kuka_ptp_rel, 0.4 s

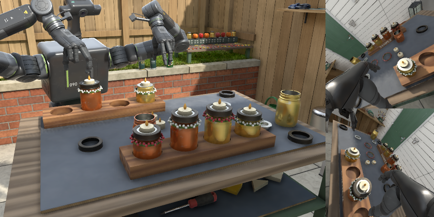R joints 133 49 -73 121 101 -87 49, 397 -114 1067, 1 1 -100, 87 50 1, 82, tips 15 -2 125, 24 94 126, 6 96 126, -10 40 65, -22 39 59. L joints 129 66 -68 124 96 -98 52, 406 247 1056, 1 0 -100, -99 14 -1, 96, tips 15 11 123, 24 -105 125, 6 -106 126, -10 -40 66, -21 -39 60. Torso joints 152. Base. Camera 1361 -455 1290, -75 56 -36, 60 80 0

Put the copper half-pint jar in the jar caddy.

R: PTP_REL {A1 -5.36, A2 -7.37, A3 -5.27, A4 -13.08, A5 -7.60, A6 5.45, A7 -7.98}
R: GRIP(95.1)
R: SET_thumb({thumb_x 0.0, thumb_y -1.8, thumb_z -0.5})
R: SET_index({index_x 0.2, index_y 3.8, index_z 0.1})
R: SET_middle({middle_x 0.0, middle_y 1.5, middle_z -0.5})
L: PTP_REL {A1 -7.45, A2 -2.56, A3 -5.89, A4 -9.86, A5 -9.75, A6 9.40, A7 -8.25}
